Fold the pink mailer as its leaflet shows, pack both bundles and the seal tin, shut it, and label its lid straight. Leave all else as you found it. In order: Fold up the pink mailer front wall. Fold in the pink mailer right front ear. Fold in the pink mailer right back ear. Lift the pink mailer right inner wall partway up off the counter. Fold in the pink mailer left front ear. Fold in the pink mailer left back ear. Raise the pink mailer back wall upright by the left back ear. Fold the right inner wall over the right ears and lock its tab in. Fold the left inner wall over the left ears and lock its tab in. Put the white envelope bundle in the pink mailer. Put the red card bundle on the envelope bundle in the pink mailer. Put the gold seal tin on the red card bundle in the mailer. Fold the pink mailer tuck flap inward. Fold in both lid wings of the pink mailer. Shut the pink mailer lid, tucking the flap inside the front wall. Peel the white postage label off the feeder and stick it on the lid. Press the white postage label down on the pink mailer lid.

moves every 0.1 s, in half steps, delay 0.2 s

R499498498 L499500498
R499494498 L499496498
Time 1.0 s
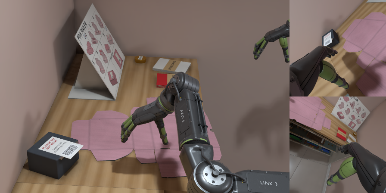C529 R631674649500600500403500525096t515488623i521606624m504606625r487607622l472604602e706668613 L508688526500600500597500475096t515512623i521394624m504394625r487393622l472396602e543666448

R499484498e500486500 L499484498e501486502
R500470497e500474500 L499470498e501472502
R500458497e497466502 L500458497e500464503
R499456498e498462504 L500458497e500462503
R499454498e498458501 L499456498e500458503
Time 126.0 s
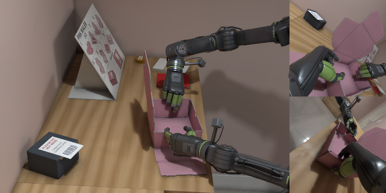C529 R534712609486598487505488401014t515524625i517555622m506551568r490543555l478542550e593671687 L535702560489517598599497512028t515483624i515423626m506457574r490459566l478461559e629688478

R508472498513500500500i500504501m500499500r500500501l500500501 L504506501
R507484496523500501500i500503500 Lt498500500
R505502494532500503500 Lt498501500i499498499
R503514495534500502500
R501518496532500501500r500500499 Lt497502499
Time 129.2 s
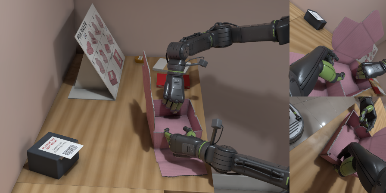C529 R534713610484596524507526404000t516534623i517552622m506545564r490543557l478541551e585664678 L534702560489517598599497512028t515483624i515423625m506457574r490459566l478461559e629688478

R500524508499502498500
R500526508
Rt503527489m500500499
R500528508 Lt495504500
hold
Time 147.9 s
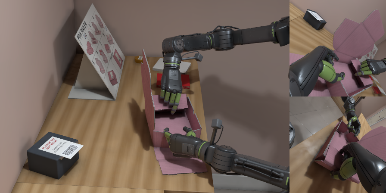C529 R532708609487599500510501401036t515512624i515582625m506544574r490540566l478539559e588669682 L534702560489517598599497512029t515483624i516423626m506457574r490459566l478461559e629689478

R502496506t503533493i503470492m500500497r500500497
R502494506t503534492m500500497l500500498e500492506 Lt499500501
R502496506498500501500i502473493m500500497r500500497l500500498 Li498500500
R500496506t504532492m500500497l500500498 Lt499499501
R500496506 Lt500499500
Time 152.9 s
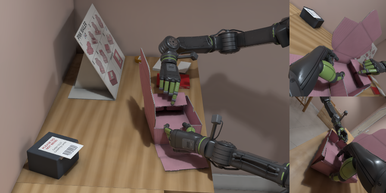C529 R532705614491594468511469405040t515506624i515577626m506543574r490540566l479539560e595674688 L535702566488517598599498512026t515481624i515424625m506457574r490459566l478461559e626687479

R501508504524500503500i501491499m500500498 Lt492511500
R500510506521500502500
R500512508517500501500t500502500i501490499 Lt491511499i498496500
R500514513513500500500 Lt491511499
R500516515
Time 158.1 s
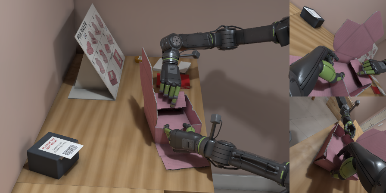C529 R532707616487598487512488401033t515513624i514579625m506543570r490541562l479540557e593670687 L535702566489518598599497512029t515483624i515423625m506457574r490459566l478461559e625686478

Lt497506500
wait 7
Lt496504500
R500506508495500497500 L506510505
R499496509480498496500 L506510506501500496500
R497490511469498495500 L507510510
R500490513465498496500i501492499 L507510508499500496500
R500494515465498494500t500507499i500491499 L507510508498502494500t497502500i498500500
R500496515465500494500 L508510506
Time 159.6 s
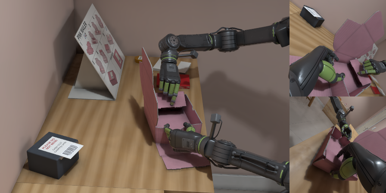C529 R532706617490596473513475404031t516512624i515574625m506543570r490541562l479540557e595673688 L535702567489517598599496512029t515485624i515424625m506457574r490459566l478461559e624685478

R499496511463500497500i500491499 Li498498500
R499494509463500497500t500505500i501492499 L505508503501500498500i498497500
R499494504467500495500t500506500i501493499 Li498496500
R501496502469500495500t500507500
R501498498476500497500i500496500m500500499r500500499l500500499e501512489 Lt495504500i498496500
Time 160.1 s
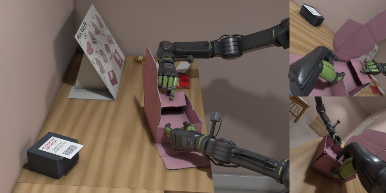C529 R532704619494582443511443418023t515516624i515565625m506543570r490541562l479540557e599681687 L535702568489518598599494512026t516483624i515426625m506457574r490459566l478461559e623683477

R501498496487500498500t500507499m500500498r500500498 Li498495500
R503498495t500507499i500495499m500500497l500500498
R502498493t500506499i500496499r500501498l501501498 Lt495504500
Rt500504500i500498500m500501499 L504510501i498495500
Rt500502500i500499500l501500500
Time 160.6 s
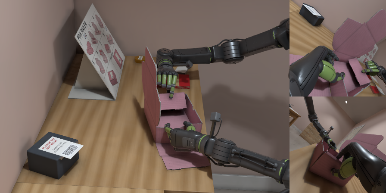C529 R532704619496570429509430430019t515519624i516562625m506543568r490541561l478540555e600684685 L535702568489517598599494512028t515483625i515424625m506457574r490459566l478461559e624683477

Rm500500501r500499501l500499501
Rt500502500i500500499m500500502r500499502l500499502
Rt500502500i500501500m500500503r500499502
Rm500500503r500500502l500500502
Rt500502500m500500503r500500502
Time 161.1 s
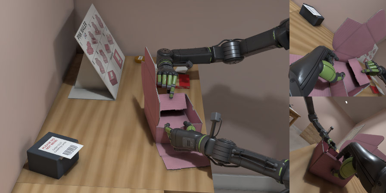C529 R532703619496570429509430430020t515517624i515562625m506544568r490541561l479540555e600684685 L535702568489517598599494512028t516483625i515423626m506457574r490459566l478461559e624684477

Ri500499500 Lt494504499
Rl501499501
R501500498502500501500t500505499i500497499m500500501r500500501
R501502498513498502500t500509499i501493498
R499504498528496504500t500509499m500500499r500500499l500500499
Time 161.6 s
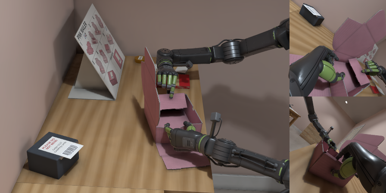C529 R532703618496570429509430430022t515516625i516563625m506544572r490541563l478540557e600684685 L535702568489517598599494512028t515483624i515423626m506457574r490459566l478461559e624684477

R501506498535498506500
R501506498535500506500t500506499i501494499l500501499
R501508498535500506500t500506499i501494499m500500499 Lt494504500
R501508498535500506500t500506499i501493498r500500499
R502508499535500504500t500507499i501492498m500500499l500500499
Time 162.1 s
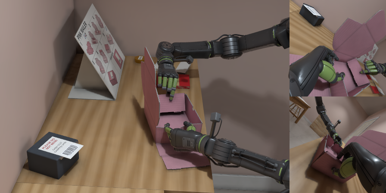C529 R532705619494585448513449415013t515523624i516558624m507544571r490541563l479539557e598679687 L535702568489517598599494512028t515483624i515423626m506457574r490459566l478461559e624684477

R500508500535500504500t501506499i501491497m500500499r500500499
R500508500535500506500t501506499i501490497m500500498r500501499l500500499
R502506501533500507500t501506499i502489497r500501499 Lt494504500
R501502504520502504500t501506499i502489497r500501498l501501499
Rt501508498i503486495m500500499
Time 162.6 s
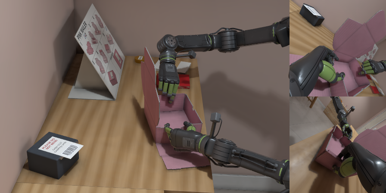C529 R531708619489597479515481403003t516531623i517554623m507544569r490541562l478540556e594672688 L535702567489517598599494512029t515483624i515423626m506457574r490459566l478461559e624684477

R500504506502500499500t501510498i502484494l500500499
Rt501512497i502483493m500500499l500500499 Lt494504500i498497499
Rt501512497i503482493m500500499r500500499
Rt502513496i504481492
Rt502515495i504479490m500501499r500500499l500500499 Li498497500
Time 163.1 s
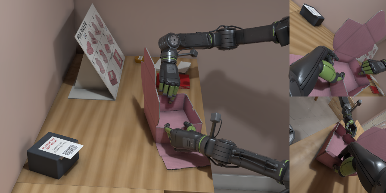C529 R531708620488599488515490402000t516533623i517552624m507544568r490542560l478540554e593670687 L535702567489517598599494512029t515483624i515423625m506457574r490459566l478461559e624684477

Rt502516495i504478490m500501498
Rt502517494r499501499
R502508506496500499500t502518494i504478489m500500498r499501498l500501499
R502514506491500499500t502516495i503480490m500500498l500501498
R502520506491500497500t502514495i503482491r500501498
R502524506491500497500t503513496i503483492
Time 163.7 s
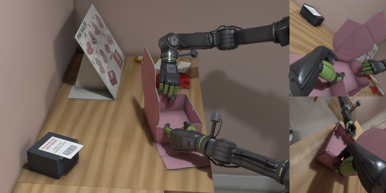C529 R531708620487598486515488402000t515533623i517551625m507545565r490542558l478541553e593671687 L535702567489517598599494512028t515483624i515423625m506457574r490459566l478461559e624683477

R501528504t502511497i502484493
R501530502498500499500t501512496m500500499r500500499 Li498498500
R501528502i503485493
R502530501t501512497 Lt494505500
R502532501i499486494
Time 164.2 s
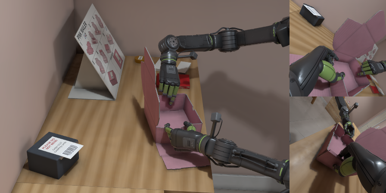C529 R531709620487597481515483403001t515533623i519551625m507545562r490543556l478541551e594673688 L535702567489517598599494512028t515483624i515422625m506457574r490459566l478461559e624684478

R503534503t501512497 Lt494506500
R503534503
R501536504m500499502 Li498499501
Lt495506500
R501538504499500496500
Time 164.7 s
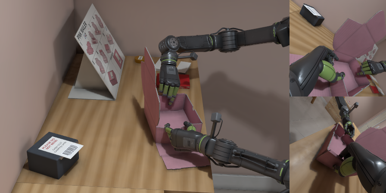C529 R531710619487597481515483403002t515531623i517550625m507546561r490543556l478541551e595673688 L536702567489517598599494512028t515482625i515422625m506457574r490459566l478461559e624684478

Li499500499
Lt495507499
Li499500499
hold
Lt495508500i499500500
R501530504t502518494i503483492
R498512501t503519494i504482491 L501508504
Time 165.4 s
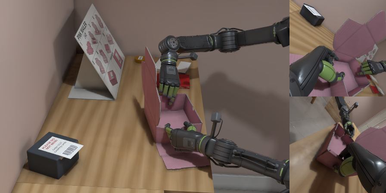C529 R531710619487597480514482403002t515531623i517550625m507546561r490543556l478541551e594673687 L536702567489517598599494512027t515482624i515423625m506457574r490459566l478461559e624684478

R498498499i504481491 L501508502
R500496492498502499500 L499508496499502498500
R504498484498504499500 L499506490499504498500
R507498475498506501500 L500506479499508498500i498497500
R510498465498508501500 L498506471499510498500t495502500i498496500
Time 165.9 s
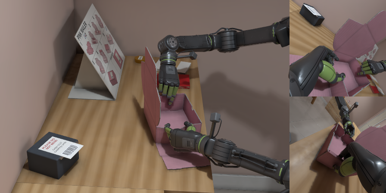C529 R531709619489598481514483402001t514531624i517550625m507545562r490543556l478541551e594673687 L535702567490517598599494511030t515486624i515425625m506457574r490459566l478461559e624684478

R514496462498508499500t503520493 L494506466500510500500
R514496462498508499500 L494506468500510500500t496501500i498495499
R511496467498508501500 L496506474500508500500t496501500
R509498474498506501500 L498506480500506500500t496500500i498495500
R505496484 L500506485499504498500i498495500
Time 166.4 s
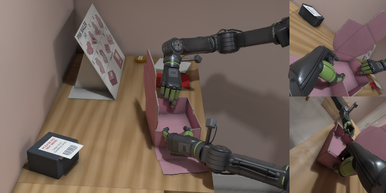C529 R533709612488598482506483402001t514531624i517550625m507545562r490543556l478541551e594674687 L533702560498518598600494504030t514486624i515425625m506457574r490459566l478461559e627689480

R503496489 L500506492
R502496493 Lt497501500
Li498496500
hold
Lt498501500
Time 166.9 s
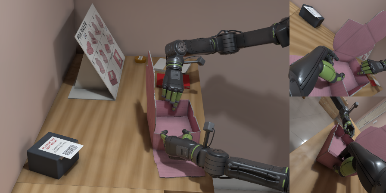C529 R534709608487598483504483402001t514531624i517550625m507545562r490543556l478541551e594675686 L533702556501518598600493501029t514484625i515423625m506457574r490459566l478461559e627689480

R501496498t502513496i502489495 L502502501t500497500i500501500
R499494504498498499500t500502499i500498499 L501496502t501487498i501512499m500500498r500500498l501500499
R500492508498496501500t500498500i500502500 L501488502t502477495i502521496m500500497r500500497l501500497
R501492504502498501500t500496500i500503500 L502480501t503477494i503522494m500500497
R504492499506500500500t501493500i499511500m500499502r500499501l500499501 L504478493494500502500t500509501i499492501m500500502r500500502l500500501
R503494497t501480500i498529499m500501504r500499502l500499504 L506486479486498502500i498484504m500500502r500500502
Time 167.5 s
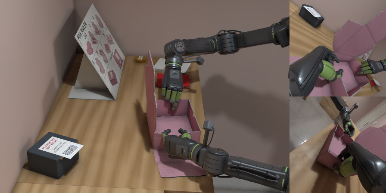C529 R534709609487598482505483402004t514529624i517552625m507545563r490543556l478541551e594675686 L533701557501518598600493500005t515467622i516438623m506457572r490459564l479461558e626689480

R501498498502500501500t501472501i499532501m500500505r500498506l500499503 L505494482m500500502r500500502
Rt500481500i499526500m500497505r500499504l501499505 Lm500500501r500500501
Rt500493500m500498507r500497504l501499504
Rr500498503l501499504
Rm499501504r500499503 L503498495496500501500
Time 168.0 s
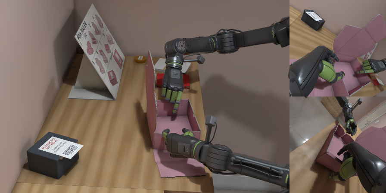C529 R534708609487598485505486401047t515503624i515587625m507543569r490541561l478540556e593673686 L533699553500524597600494502024t515481624i515426626m507457574r490460566l479461559e627684476

R504502499504500499500 L504498486490498503500
R503502497506500500500m500501504 L507498475484496503500
R503504495m500501504r500501501 L510502464476494503500
R502504493504500501500m500501505 L510504457470494505500
R503504495506500500500r500501501 L509510460470494505500
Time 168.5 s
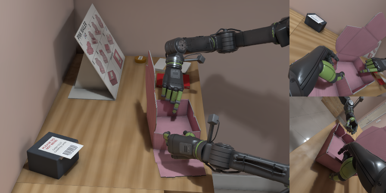C529 R534708609486598488505488401047t515504624i515589625m506543573r490539564l479539559e593673686 L534700549497533594600496504025t515481624i515426626m507457574r490460566l479461559e628681473

R503498495m500500501 L506520477478496503500
R503498495504500501500m500500498r500500501 L503536503488498502500
R501500498504500501500 L502534514
R501500498504500501500 L501516510
R503498497504500501500
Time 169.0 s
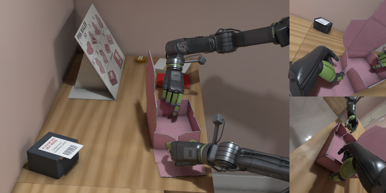C529 R534709607486599492505493400048t515504624i515589625m506544575r490540566l479539559e592672684 L535707543493550586600500508025t515481624i515426626m507457574r490460566l479461559e630673468

R503498495504500501500 L502498501
R503500495504500501500
R503500495504500499500
R503502495504500499500
R501508496506500500500
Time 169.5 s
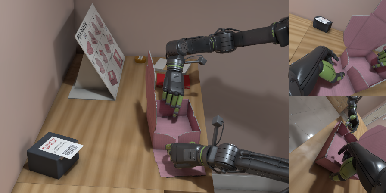C529 R534709606486599496505497400048t515504624i515589625m506544575r490540566l479539559e590672683 L535708544493550586600500508025t515481624i515426626m507457574r490460566l479461559e629674469

R501512498507500502500
R501514498504500501500
R503514497504500501500
R501514498506500500500
R502510499504500501500
